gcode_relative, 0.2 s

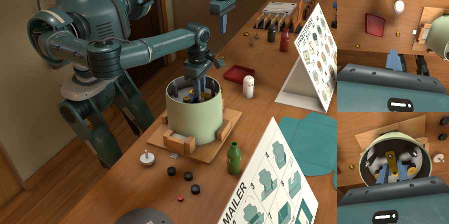R 469 -32 163, 0 1 -100, 0 -100 -1, 24. L 425 268 257, -1 0 -100, -16 -99 0, 0. Base. Camera 882 -836 761, -45 66 -60, 86 50 -10

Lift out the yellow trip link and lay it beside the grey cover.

T1 G91 G1 X0.0 Y0.0 Z0.0 A0.0 B0.0 C0.0 S0.0
T2 G91 G1 X0.0 Y0.0 Z0.0 A0.0 B0.0 C0.0 S0.4
